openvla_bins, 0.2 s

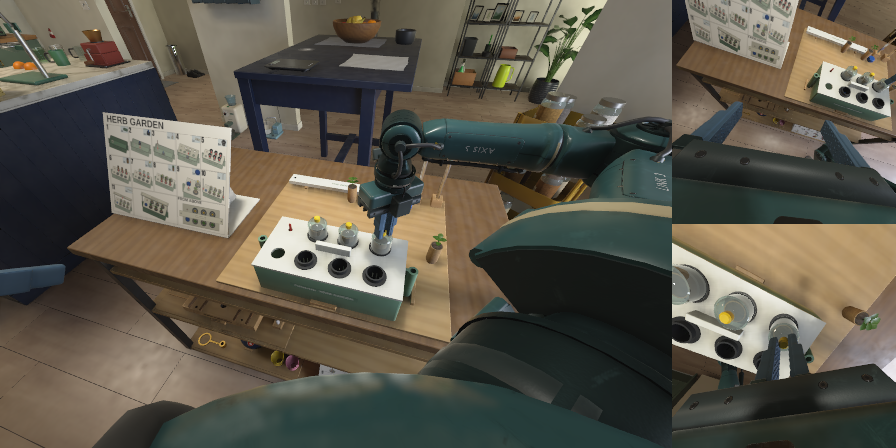R 101 14 531, 0 72 69, 91 -28 29, 13. L -352 46 262, 13 3 99, 99 11 -13, 110. Base. Head -35 44. Camera 533, 0 -73 -69

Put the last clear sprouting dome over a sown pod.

128 128 128 128 128 128 55 128 128 128 128 128 128 255 128 128 128 128 128
